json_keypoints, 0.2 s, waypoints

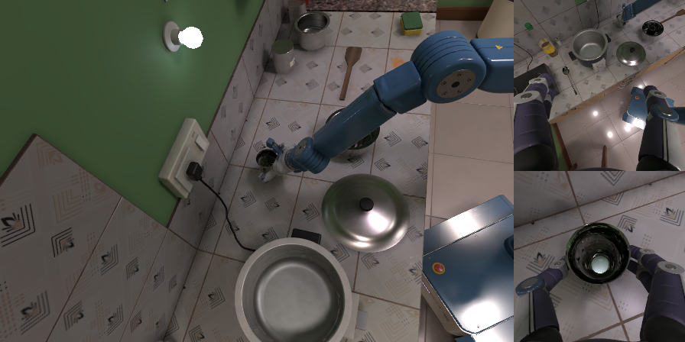R 713 -526 50, 36 -55 -75, -83 -55 0, 76, tips 0 -47 145, 12 46 147, -12 46 146. L 566 193 519, 32 -60 -73, -93 -35 -11, 126, tips 0 75 145, 12 -74 147, -12 -74 147. Camera 788 -39 871, -3 -51 -86, -91 37 -18
{"right": {"points": [669.7, -460.2, 139.7, 753.3, -500.0, 49.6, 673.3, -552.8, 49.7], "thumb": [0.0, -47.0, 145.3], "index": [11.5, 45.7, 146.9], "middle": [-11.5, 46.2, 146.4]}, "left": {"points": [528.1, 265.1, 606.9, 498.0, 167.1, 510.8, 633.8, 218.3, 527.2], "thumb": [0.0, 75.1, 145.4], "index": [11.5, -74.1, 146.5], "middle": [-11.5, -74.1, 146.5]}}

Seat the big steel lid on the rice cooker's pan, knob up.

{"right": {"points": [665.9, -452.3, 155.0, 750.0, -492.6, 65.3, 669.2, -545.6, 65.5], "thumb": [0.0, -47.4, 145.2], "index": [11.5, 46.7, 146.7], "middle": [-11.5, 45.9, 146.4]}, "left": {"points": [528.5, 265.4, 607.6, 498.6, 167.4, 511.5, 634.4, 218.8, 528.0]}}
